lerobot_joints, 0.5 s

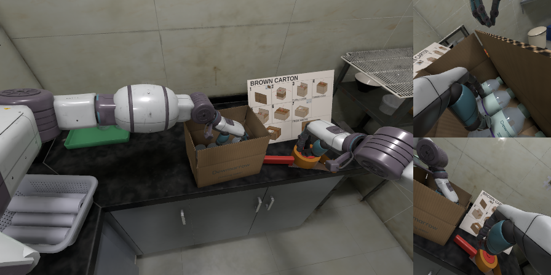R joints 71 57 -68 122 37 -49 43, 666 -121 208, 24 13 -96, 83 48 27, 0, tips 20 52 152, 30 66 155, 5 65 154. L joints 82 49 -87 99 75 -40 -4, 698 124 79, 1 -2 -100, -59 81 -2, 62, tips 21 -17 153, 30 -99 155, 6 -100 154. Torso joints 525. Base. Head 20 46. Camera 156 28 702, 65 24 -72, 35 -94 0
{"right_j1.pos": 71.5, "right_j2.pos": 56.9, "right_j3.pos": -68.5, "right_j4.pos": 121.8, "right_j5.pos": 37.0, "right_j6.pos": -49.3, "right_j7.pos": 42.9, "right_grip.pos": 0, "right_thumb_x.pos": 20.2, "right_thumb_y.pos": 51.6, "right_thumb_z.pos": 152.5, "right_index_x.pos": 30.5, "right_index_y.pos": 65.6, "right_index_z.pos": 154.6, "right_middle_x.pos": 5.5, "right_middle_y.pos": 65.3, "right_middle_z.pos": 153.6, "left_j1.pos": 82.3, "left_j2.pos": 49.0, "left_j3.pos": -86.8, "left_j4.pos": 99.1, "left_j5.pos": 74.5, "left_j6.pos": -39.8, "left_j7.pos": -3.9, "left_grip.pos": 52, "left_thumb_x.pos": 21.1, "left_thumb_y.pos": -17.1, "left_thumb_z.pos": 153.3, "left_index_x.pos": 29.7, "left_index_y.pos": -98.7, "left_index_z.pos": 154.7, "left_middle_x.pos": 5.7, "left_middle_y.pos": -99.5, "left_middle_z.pos": 154.5, "t1.pos": 525.3, "forward.pos": 0.0, "left.pos": 0.0, "turn_left.pos": 0.0, "pan.pos": 20.5, "tilt.pos": 45.8}

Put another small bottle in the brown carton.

{"right_j1.pos": 71.4, "right_j2.pos": 56.8, "right_j3.pos": -68.5, "right_j4.pos": 121.8, "right_j5.pos": 37.0, "right_j6.pos": -49.2, "right_j7.pos": 42.9, "right_grip.pos": 0, "right_thumb_x.pos": 20.7, "right_thumb_y.pos": 53.6, "right_thumb_z.pos": 151.7, "right_index_x.pos": 30.1, "right_index_y.pos": 63.1, "right_index_z.pos": 153.8, "right_middle_x.pos": 5.5, "right_middle_y.pos": 65.3, "right_middle_z.pos": 153.7, "left_j1.pos": 87.4, "left_j2.pos": 51.5, "left_j3.pos": -84.1, "left_j4.pos": 103.7, "left_j5.pos": 78.3, "left_j6.pos": -46.0, "left_j7.pos": -2.5, "left_grip.pos": 53, "left_thumb_x.pos": 21.3, "left_thumb_y.pos": -16.0, "left_thumb_z.pos": 153.3, "left_index_x.pos": 29.7, "left_index_y.pos": -99.0, "left_index_z.pos": 154.8, "left_middle_x.pos": 5.8, "left_middle_y.pos": -99.6, "left_middle_z.pos": 154.4, "t1.pos": 525.8, "forward.pos": 0.1, "left.pos": 0.1, "turn_left.pos": 0.0, "pan.pos": 20.5, "tilt.pos": 45.8}
